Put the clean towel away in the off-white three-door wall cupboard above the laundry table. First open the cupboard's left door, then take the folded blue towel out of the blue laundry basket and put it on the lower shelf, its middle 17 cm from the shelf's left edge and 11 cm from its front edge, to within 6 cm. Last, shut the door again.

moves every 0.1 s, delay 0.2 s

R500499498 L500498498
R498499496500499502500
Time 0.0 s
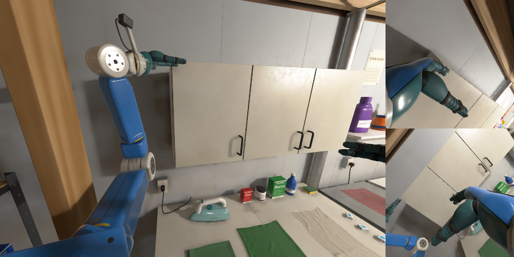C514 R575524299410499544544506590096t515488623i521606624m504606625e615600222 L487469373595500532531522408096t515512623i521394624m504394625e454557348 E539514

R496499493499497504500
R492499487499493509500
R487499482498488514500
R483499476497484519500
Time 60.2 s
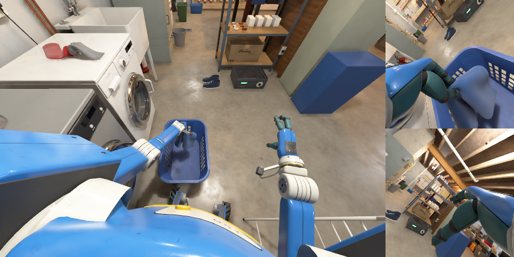C554 R582607323517562577514421560096t515488623i521606624m504606625e558626195 L483706391500600501489500401004t516473624i521454624m504455625e453615302 E515554

R500488499e500486500 L500488499e504483504
R500492500e500493501 L500491500e502491502
R499495499e500498501
Re500500501 L501496500
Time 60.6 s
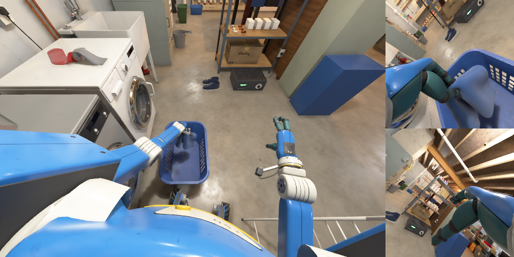C554 R582609323517562577514421560096t515488623i521606624m504606625e558625194 L483708391500600500489500401004t516473624i521454624m504455625e455612303 E515554

hold
hold
hold
R500498500
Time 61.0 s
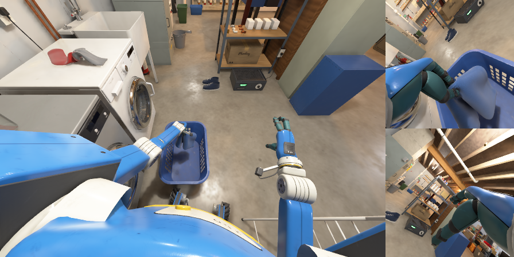C554 R581609323517562577514421560096t515488623i521606624m504606625e558625194 L484708391500600500489500401004t516473624i521454624m504455625e454612303 E515554

hold
hold
hold
L500491498501499500500
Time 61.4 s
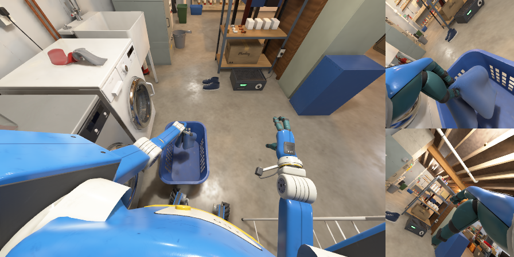C554 R582609323517562577514421560096t515488623i521606624m504606625e558625194 L483708391500600500489500401004t516473624i521454624m504455625e454612303 E515554

L499483496503499500500
L499471493507499499500
L498461491510499499500
L498449488513499499500e471519460
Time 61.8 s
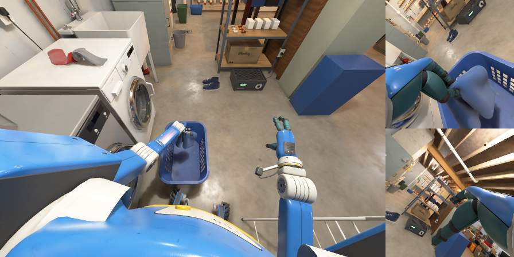C554 R581609323517562577514421560096t515488623i521606624m504606625e558625194 L483703390500600503490503401004t516473624i521454624m504455625e451615299 E515554

L499438486516498499500e474516458
L500432484517498499500e480513459
L499431484517498499500e483509465
L499431485516498500500e485506471
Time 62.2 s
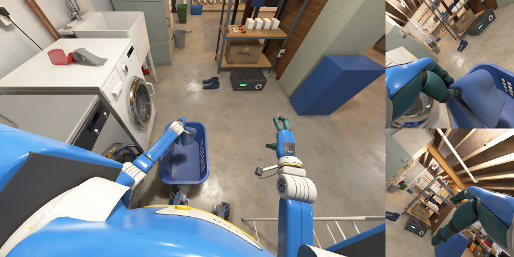C554 R582609323517562577514421560096t515488623i521606624m504606625e558625194 L483682386501597523492523403004t516472624i521454624m504454625e440624282 E515554

R500499499 L499433485516498500500e490504475
L499433485515498499500e494504478
L499433485515498499500e497503482
L499433486515498499500e499502486
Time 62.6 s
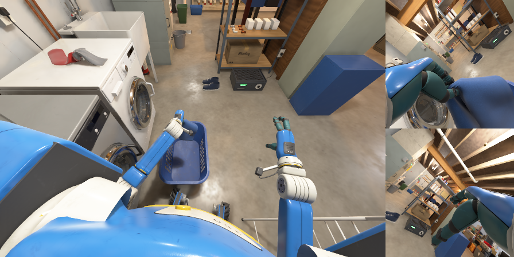C554 R582609323517562577514421560096t515488623i521606624m504606625e558625195 L482654380501590544495544410003t515472624i521453624m504454626e434627269 E515554

L500432486514498500500e501501489
L499433486514498500500m501511493e502501493
L499434486514498499500e503501497
L499440487513498499500e503501499
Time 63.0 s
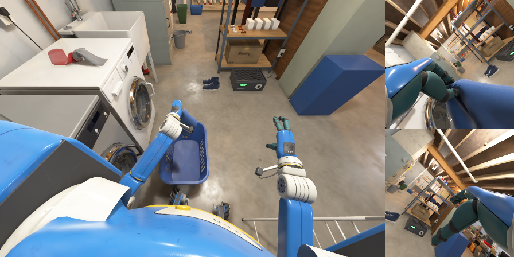C554 R582609323517562577514421560096t515488623i521606624m504606625e558625195 L482626375500579561498561421003t515471624i521453624m504453626e433628263 E515554

L499449489511498500500e504500502
L500462492509499500500e503500503
L500474494506500500500
L500486497503500500500
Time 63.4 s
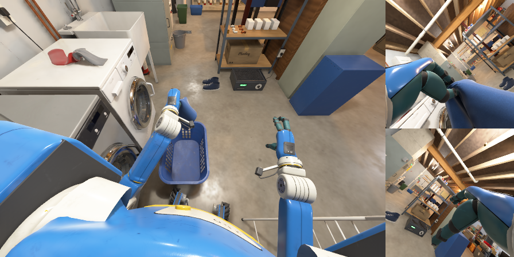C554 R582609323517562577514421560096t515488623i521606624m504606625e558625195 L482601371500567575501575433003t515471624i521453625m504453626e434628263 E515554

hold
hold
hold
hold
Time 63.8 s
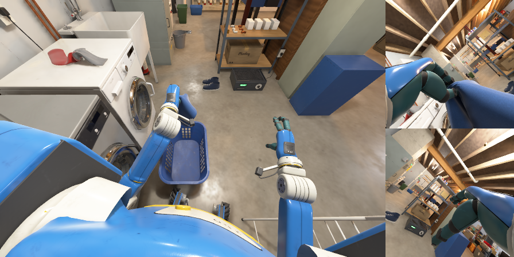C554 R582609323517562577514421560096t515488623i521606624m504606625e558625195 L482598370499565576501576435003t515471624i522453625m504453626e434628263 E515554

R500497499 L499497499
R500494499e500496500 L499494499e500496499
R500491499e500492500 L500490499e500492499
R499487499e500488499 L500487498e500488499
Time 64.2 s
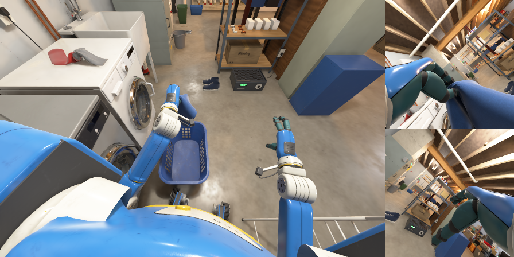C554 R582609323517562577514421560096t515488623i521606624m504606625e558625195 L481597370499565576501576435003t515471624i522453625m504453626e434628263 E515554

R499484499e500485500 L500484498e500485499
R500481499e500481500 L500481499e500482499
R500478499e500479500 L500478499e500479500
R500475499e500479501 L500475499e500478501
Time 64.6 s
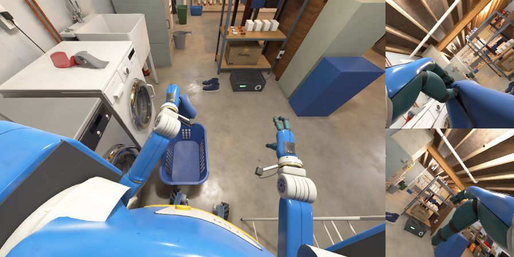C554 R582609323517562577514421560096t515488623i521606624m504606625e558626195 L482597370499565576501576435003t515471624i522453625m504453626e434629263 E515554

R499471499e501479502 L499471499e501478503
R500472499e501479501 L499472499e501478502
R500475499e501478500 L499474499e500478501
R500478499e500478500 L500477499e500478500
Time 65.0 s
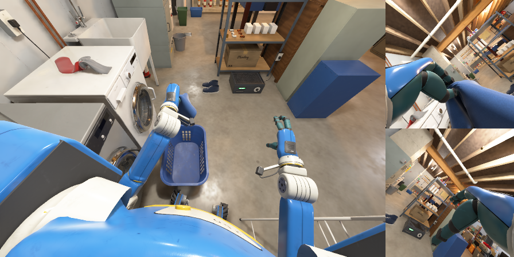C554 R582607323517562577514421560096t515488623i521606624m504606625e558626195 L481596370499565576501576435003t515471624i522453625m504453626e435629264 E515554

R499478499e499478500 L500478499e500478499
R499477499e499478500 L500477499e500478499
R500476499e500478500 L499476498e500478499
R500476499e500478500 L499475498e500478500
